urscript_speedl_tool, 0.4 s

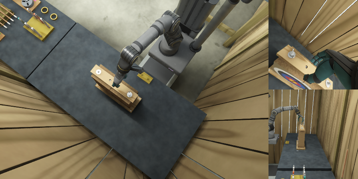R -64 916 223, 8 99 9, -68 12 -72, 42, tips 13 12 104, 18 67 106, 3 66 106. Base. Camera 1296, 0 98 19, 100 0 0

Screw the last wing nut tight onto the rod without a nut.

speedl(in_tool([-0.040, -0.096, 0.024, -0.06, -0.09, -1.26]), a=5)
rq_move(121)
set_thumb([0.000, 0.000, 0.000])
set_index([0.000, 0.000, 0.000])
set_middle([0.000, 0.000, 0.000])
set_base([0.000, 0.000, 0.000])
